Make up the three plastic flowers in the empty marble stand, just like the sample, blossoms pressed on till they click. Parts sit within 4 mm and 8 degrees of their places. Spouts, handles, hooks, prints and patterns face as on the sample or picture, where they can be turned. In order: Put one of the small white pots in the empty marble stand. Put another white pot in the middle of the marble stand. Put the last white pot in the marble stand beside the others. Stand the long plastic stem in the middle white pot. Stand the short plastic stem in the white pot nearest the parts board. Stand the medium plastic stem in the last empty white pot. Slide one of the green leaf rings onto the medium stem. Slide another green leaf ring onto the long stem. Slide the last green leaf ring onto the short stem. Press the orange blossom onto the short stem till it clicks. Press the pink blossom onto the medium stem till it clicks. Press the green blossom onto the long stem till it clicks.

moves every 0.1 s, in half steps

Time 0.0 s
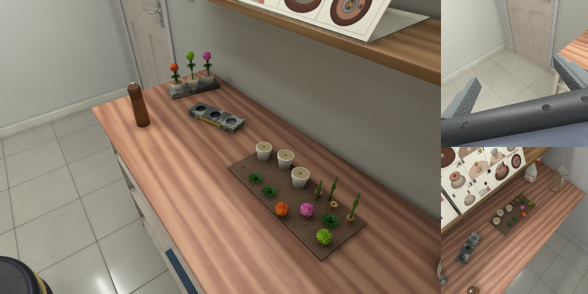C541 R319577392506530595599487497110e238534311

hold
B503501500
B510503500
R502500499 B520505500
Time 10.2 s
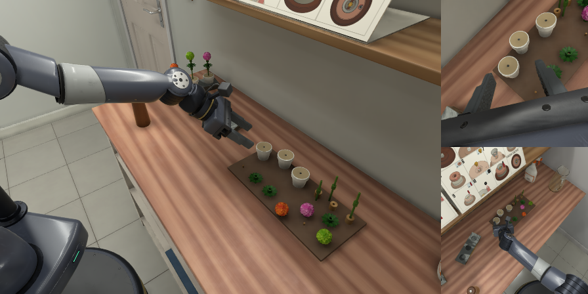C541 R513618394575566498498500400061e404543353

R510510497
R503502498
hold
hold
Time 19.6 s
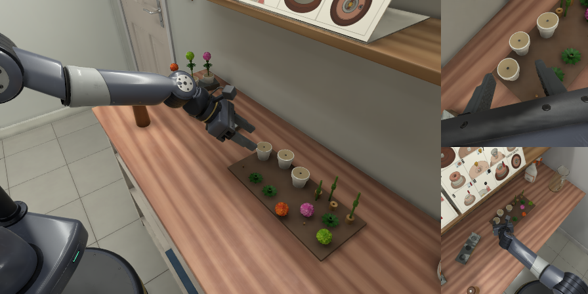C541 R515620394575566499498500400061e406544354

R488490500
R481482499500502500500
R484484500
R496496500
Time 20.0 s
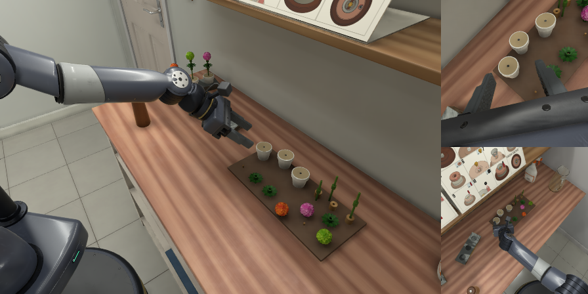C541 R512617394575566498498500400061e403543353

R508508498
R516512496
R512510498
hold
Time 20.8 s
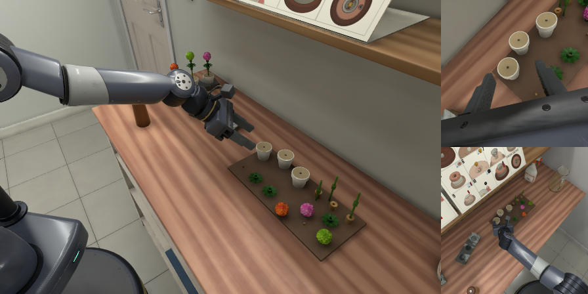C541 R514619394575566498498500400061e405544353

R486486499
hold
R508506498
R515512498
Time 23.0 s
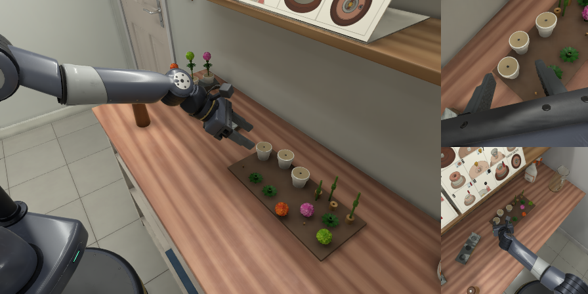C541 R513618394575566498498500400061e404543353

hold
R508506498500498500500
R515512498
R512510498
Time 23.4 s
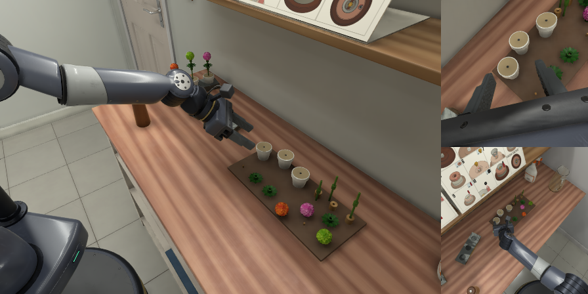C541 R514619394575566499498500400061e405544353

hold
R499498498
hold
R497496499
R488490500
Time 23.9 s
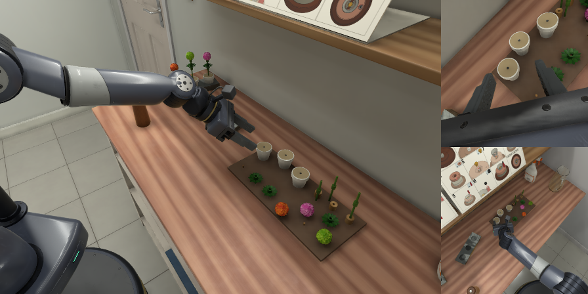C541 R515619394575566499498500400061e405544353

R481484499
R486486499
R497496499
R508506498
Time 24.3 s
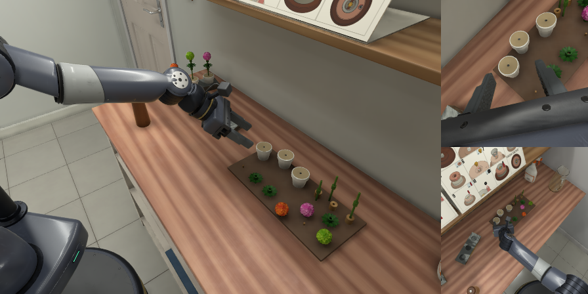C541 R512618394575566499498500400061e403543353

R515512498
R511510499
hold
hold
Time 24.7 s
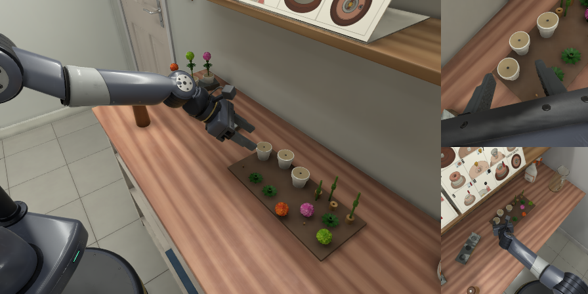C541 R515620394575566499498500400061e405544354

R490490499
R483484498500502500500
R486486499
hold
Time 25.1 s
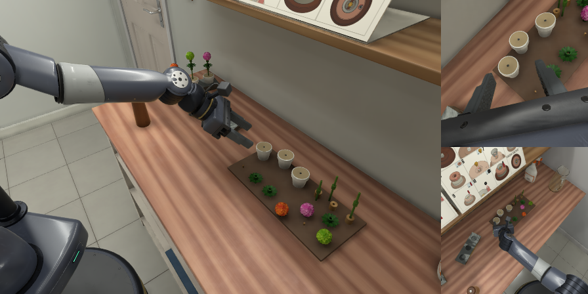C541 R512618394575566498498500400061e403543353

R508506498
R517512497
R512510498
hold
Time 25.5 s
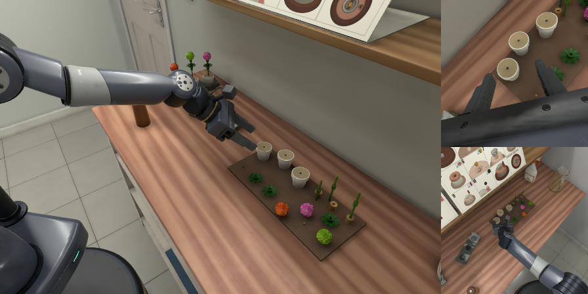C541 R515620394575566498498500400061e406544354

R499498498
hold
R497498499
R488490500
R481484499
R486486499
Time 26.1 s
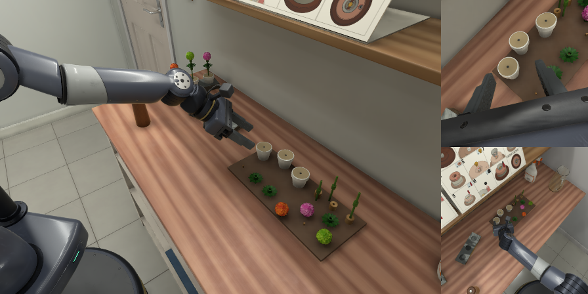C541 R513618394575566498498500400061e404543353

R497496499
R508506498
R514514497
R511510499
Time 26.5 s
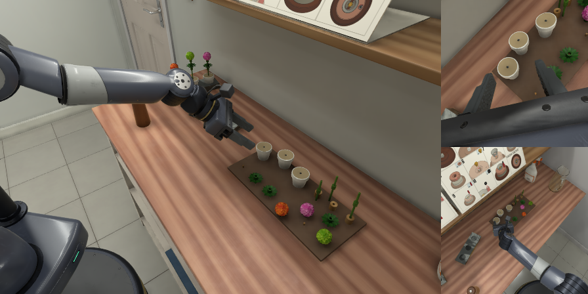C541 R514619394575566498498500400061e405544353

hold
hold
R499498498
R497498499
R490490499
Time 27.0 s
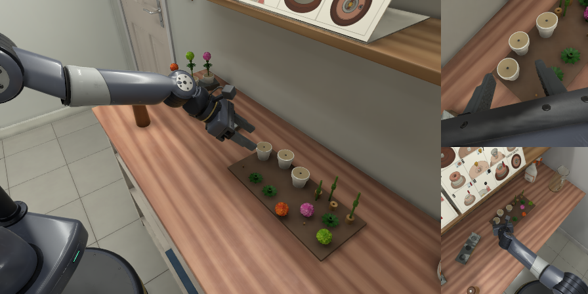C541 R515620394575566498498500400061e406544354

R483484498
R486486499
R495496498
R508506498
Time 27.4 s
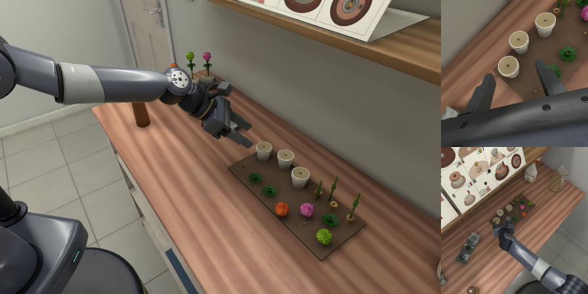C541 R512618394575566498498500400061e403543353

R517514497
R512510498
hold
hold
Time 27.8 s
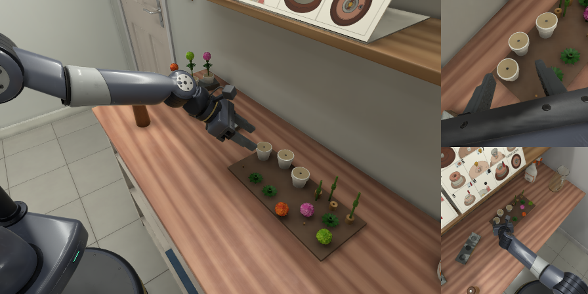C541 R515620394575566498498500400061e406544354

hold
R488490500
R481484499
R486486499
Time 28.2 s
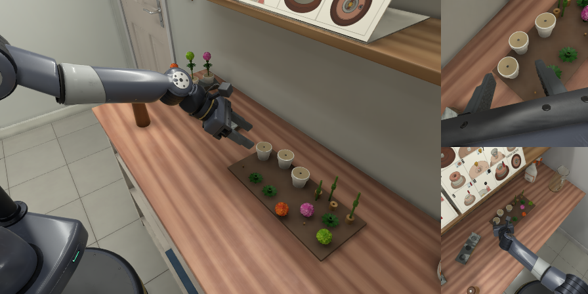C541 R513618394575566498498500400061e404543353

R496498500
R507508501
R515512498
R512508498
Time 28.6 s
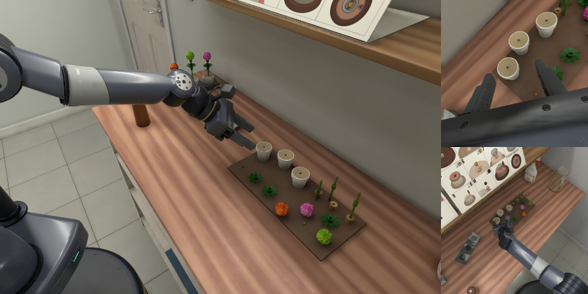C541 R515620394575566498497500400061e405544354

R503502498
hold
hold
R490490499
R481482499
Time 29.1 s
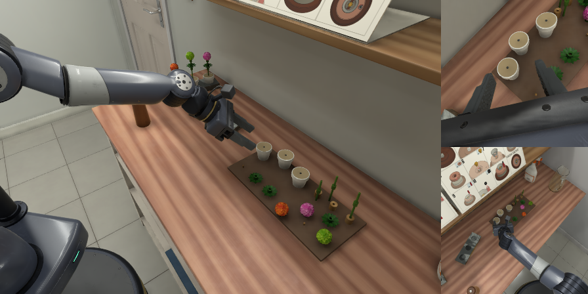C541 R514619394575566498498500400061e405544353

R484486500502498499500
R495496498
R510506497500500500500
R517512497
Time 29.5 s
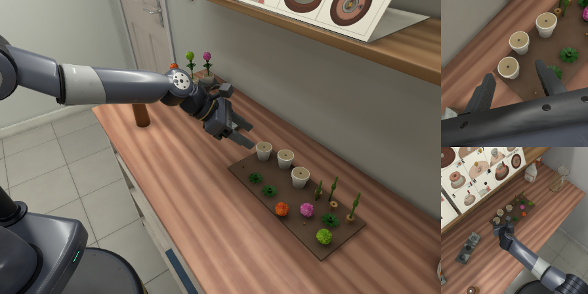C541 R513618394576566499498500400061e404543353

R511510499
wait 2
R499498498
R497498499
R490490499
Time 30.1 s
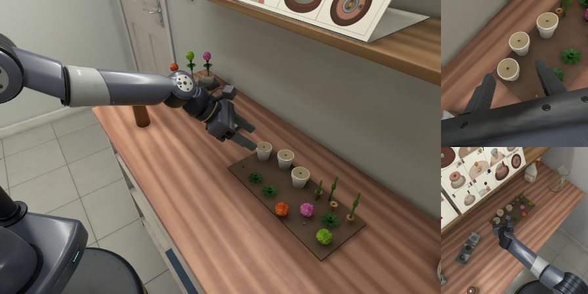C541 R515620394575566499498500400061e406544353

R483484498
R486486499
R496496500
R506506499
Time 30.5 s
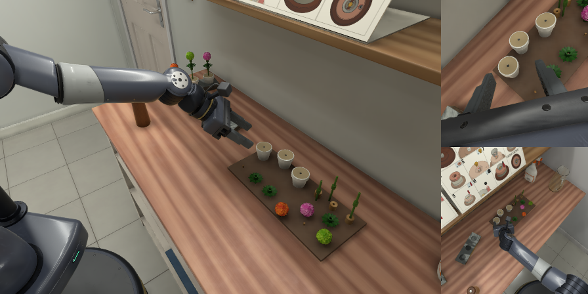C541 R513618394575566499498500400061e404543353

R515512498
R512510498
hold
hold
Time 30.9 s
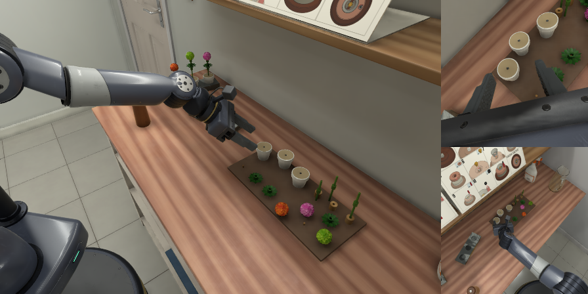C541 R515620394575566499498500400061e406544353

hold
R488490500
R481482499
R486484499
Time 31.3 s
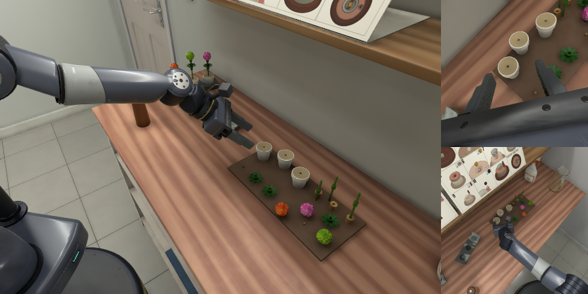C541 R513618394576566499498500400061e404543353

R496496500
R506506499
R515512498
R512510498
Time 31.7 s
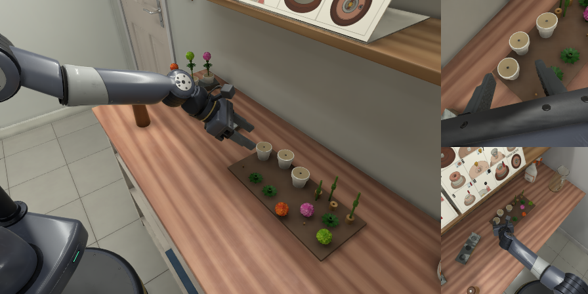C541 R515620394575566499498500400061e405544353

hold
hold
R490490499
R481484499
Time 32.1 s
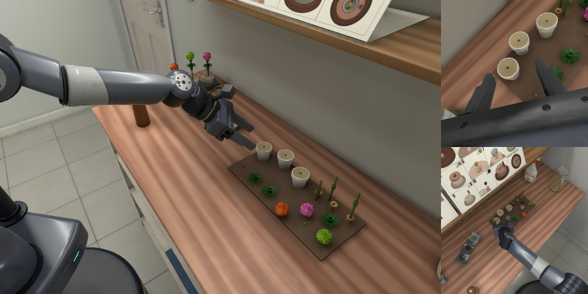C541 R514619394575566499498500400061e405544353

R484486500
R496496500
R508506498
R517512497
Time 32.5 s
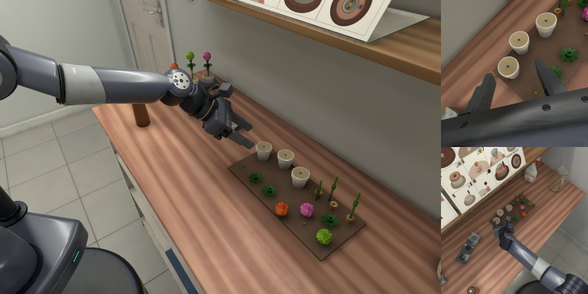C541 R513618394575566499498500400061e404543353

R512510498
hold
hold
R488490500
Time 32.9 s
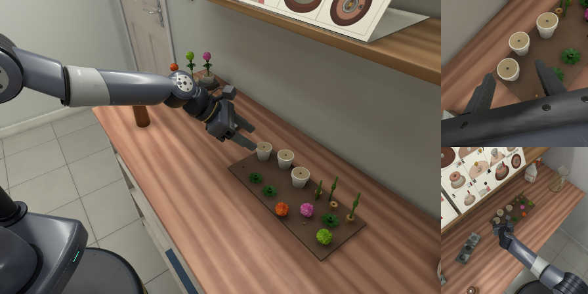C541 R515620394575566499498500400061e406544353

R481482499
R486486499
hold
R506506499
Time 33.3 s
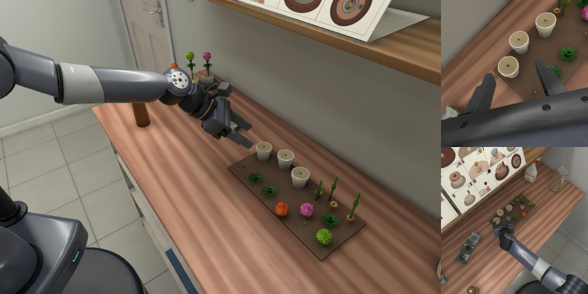C541 R513618394575566499498500400061e403543353

R515512498
R512510498
R503502498
hold
hold
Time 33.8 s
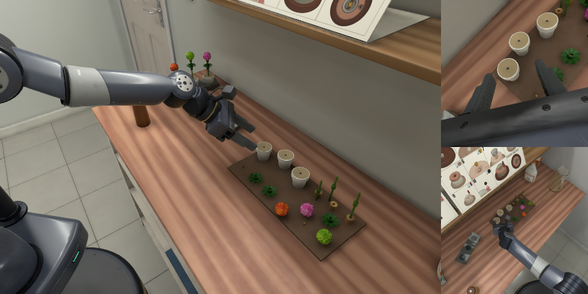C541 R515620394575566499498500400061e406544353

R488490500
R481484499
R486486499
R496496500498502501500
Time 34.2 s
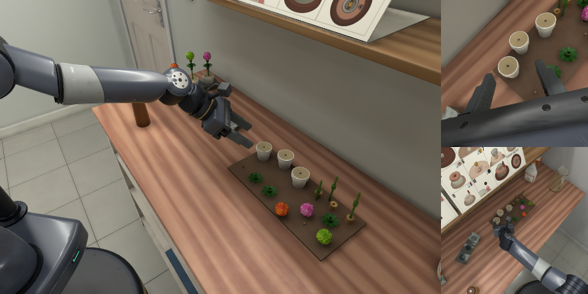C541 R512618394576566499498500400061e403542353

R509506500
R515514498500500500500
R511510496
hold
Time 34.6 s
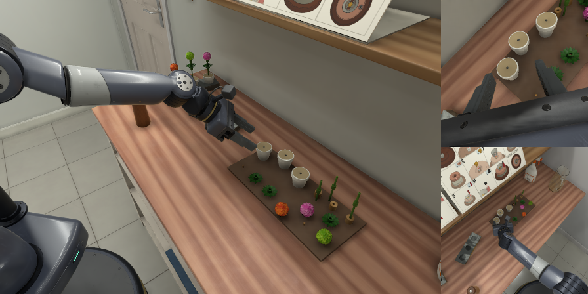C541 R515620394575566498498500400061e406544354

R499498498
hold
R497498499
R488490500
R481484499
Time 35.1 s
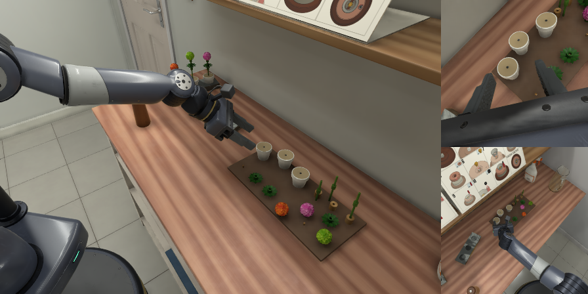C541 R514619394575566498498500400061e405544353

R486486499
R496496500
R509506500
R515512498
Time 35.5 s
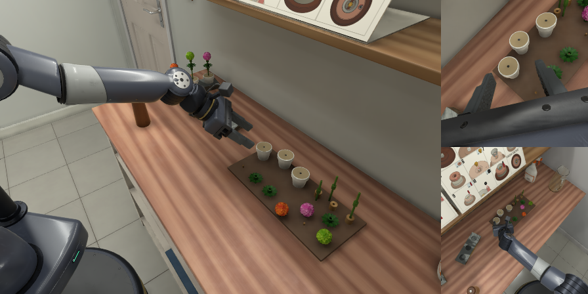C541 R514619394575566498498500400061e404543353

R512510498
R503502498
hold
hold
R490490499
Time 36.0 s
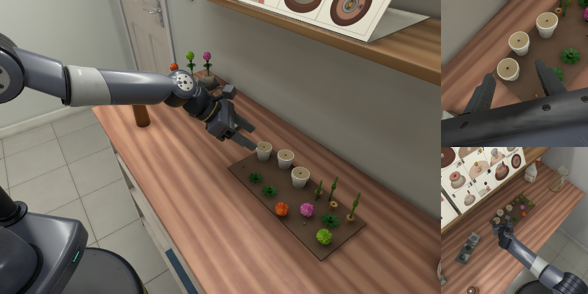C541 R515620394575566498498500400061e406544354

R481484499
R484486500
R495496498
R508506498
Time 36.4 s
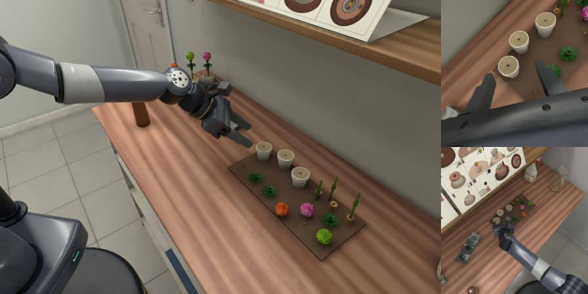C541 R512618394575566498498500400061e403543353

R517512497
R512510498
hold
hold
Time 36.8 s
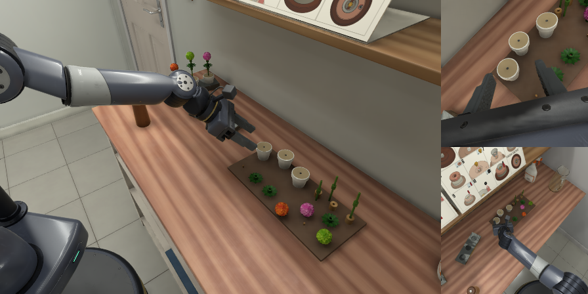C541 R515620394575566498498500400061e406544354

R488490500
R481484499
R486486499
R495496498
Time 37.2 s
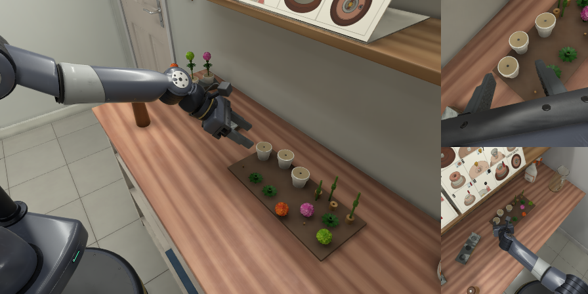C541 R513618394575566498498500400061e403543353

R508506498
R515512498
R512510498
hold
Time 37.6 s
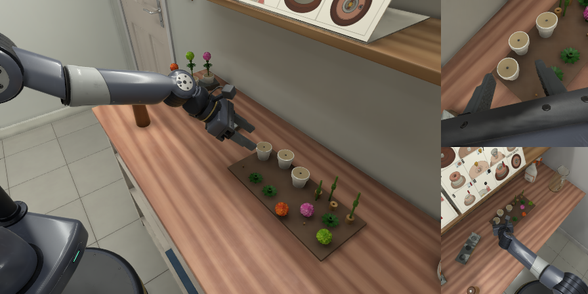C541 R515620394575566498498500400061e406544354

R499498498
hold
R497496499
R488490500
R481484499
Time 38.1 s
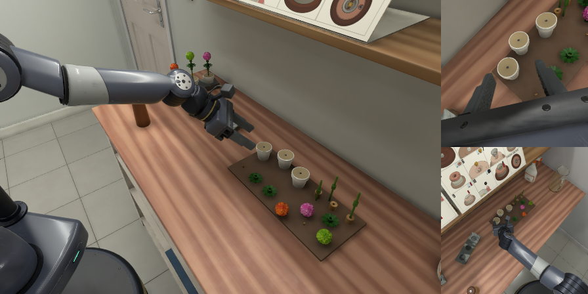C541 R514619394575566498498500400061e405544353

R486486499
R495496498
R508508498
R517514497
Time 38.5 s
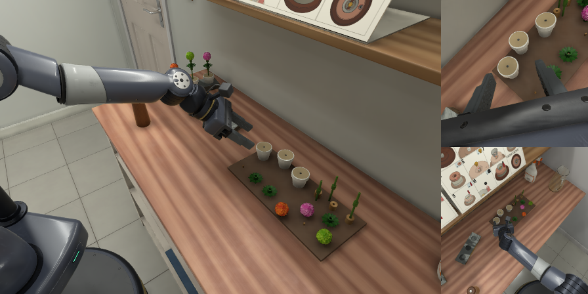C541 R514619394575566498498500400061e404543353

hold
R502502499
hold
hold
R490490499
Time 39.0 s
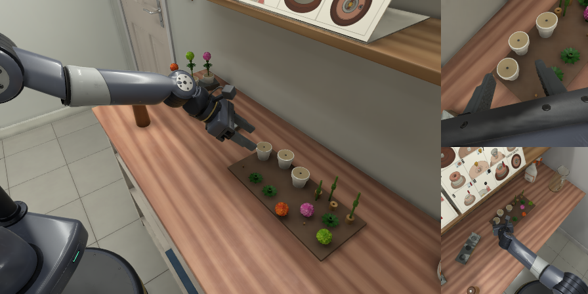C541 R515620394575566498498500400061e406544354

R483482498
R486486499502500499500
R496496500
R509506500
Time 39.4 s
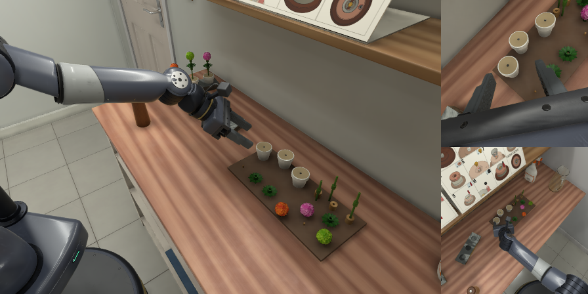C541 R512618394575566498498500400061e403543353

R515512498
R512510498
R503502498
hold
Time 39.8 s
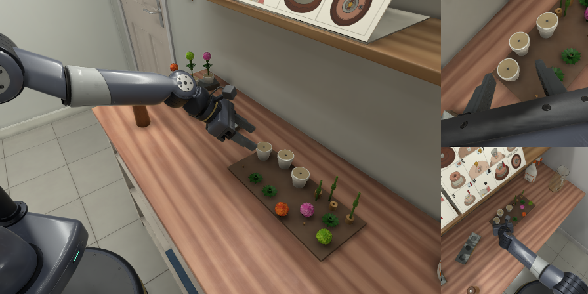C541 R515620394575566498498500400061e406544354

hold
R490490499
R481484499
R484486500
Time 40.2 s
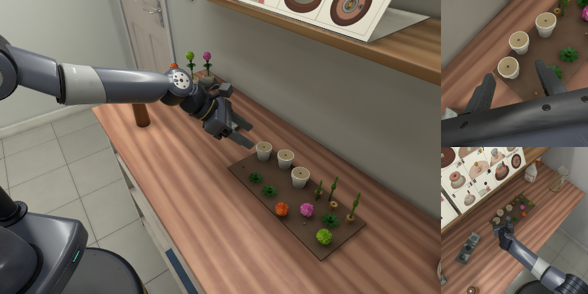C541 R513618394575566498498500400061e404543353

hold
R508506498
R517512497
R512510498
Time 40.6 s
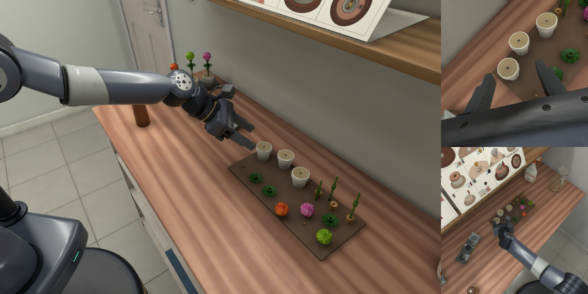C541 R515620394575566498498500400061e405544353

R503502498500498500500
hold
hold
R488490500
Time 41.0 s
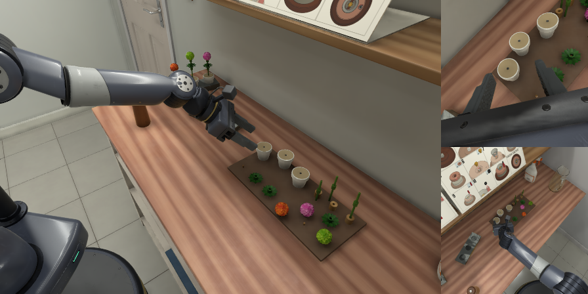C541 R515620394575566499498500400061e406544353

R481484499
R484486500
R496496500
R508506498
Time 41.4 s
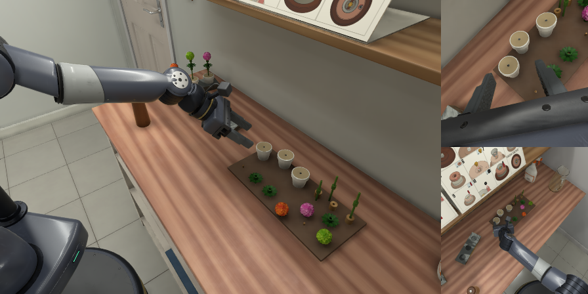C541 R513618394575566499498500400061e403543353

R515514498
R511510499
R503502498
hold
hold
